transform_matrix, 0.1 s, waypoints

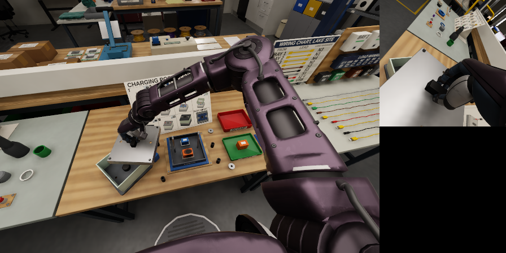R 446 125 205, 0 -1 -100, 31 95 -1, 11, tips 12 26 104, 21 49 106, 4 50 105, -8 35 47, -18 35 42. Base. Head -13 52. Camera 126 -17 642, 61 -14 -78, -22 -98 0
matrix: -0.952 0.305 -0.002 0.446 0.305 0.952 -0.013 0.125 -0.002 -0.013 -1.000 0.205; gripper: 0.011; thumb: 0.012 0.026 0.104; index: 0.021 0.049 0.106; middle: 0.004 0.050 0.105; ring: -0.008 0.035 0.047; little: -0.018 0.035 0.042
base: 0.000 0.000 0.000
head: -0.221 0.899

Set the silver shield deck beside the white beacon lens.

matrix: -0.923 0.384 -0.003 0.442 0.384 0.923 -0.003 0.174 0.002 -0.004 -1.000 0.180; gripper: 0.000; thumb: 0.015 0.047 0.096; index: 0.018 0.037 0.101; middle: 0.005 0.040 0.100; little: -0.018 0.034 0.043
base: 0.000 0.001 0.000
head: -0.208 0.903
